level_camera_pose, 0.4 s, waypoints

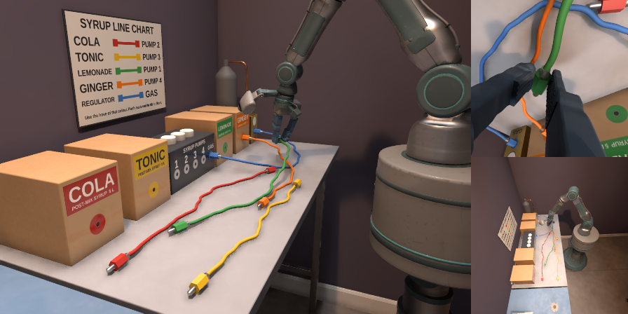R 150 290 1223, -12 97 22, -96 -5 -28, 20. Base. Camera 382, 0 28 96, 100 0 0
R537572556488597522404495472020 B500500500

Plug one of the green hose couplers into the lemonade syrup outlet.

R520573553475595517429495430000
